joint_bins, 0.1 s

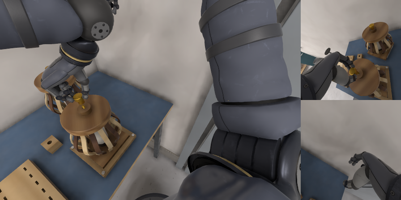R joints 138 18 -124 64 -81 107 -82, 596 -238 453, 0 0 -100, 33 -94 0, 58, tips 15 10 125, 24 83 126, 6 84 126, -10 40 66, -22 39 59. L joints 125 -4 -100 89 103 -110 141, 442 -47 308, 0 0 -100, -56 -83 0, 20, tips 16 -28 124, 24 -63 125, 6 -63 125, -10 -43 56, -22 -42 51. Torso joints 659. Base. Camera 113 -49 570, 53 -42 -73, -62 -79 0

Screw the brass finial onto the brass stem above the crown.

128 128 128 128 128 128 128 156 128 128 128 128 128 128 128 128 128 128 128 128 128 128 128 128 128 128 128 128 128 128 13 128 128 128 128 128 128 128 128 128 128 128 128 128 128 128 128 128 128 128
